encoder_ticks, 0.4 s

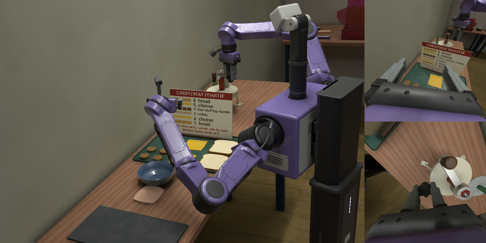R joints 148 32 50 89 100 112 -77, 490 -179 204, 0 0 -100, 99 -16 -1, 29. L joints 145 107 71 124 112 69 -55, 428 303 265, 60 -75 -27, -80 -59 -13, 94. Torso joints 608. Base. Camera -663 1327 844, 64 -65 -41, -73 -67 -9
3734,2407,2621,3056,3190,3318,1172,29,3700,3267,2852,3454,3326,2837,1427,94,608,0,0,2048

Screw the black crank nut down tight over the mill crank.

3679,2298,2576,2765,3148,3455,711,19,3700,3267,2852,3453,3327,2837,1426,94,608,0,0,2048
